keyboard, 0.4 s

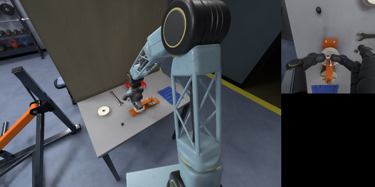R -40 696 600, -2 100 3, -55 -4 83, 12, tips 0 -19 158, 30 100 174, 0 16 160, -30 101 173. Camera 788, 0 69 73, 100 0 0

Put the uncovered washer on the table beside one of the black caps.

> a52 f45 s62 i3 j2 x12
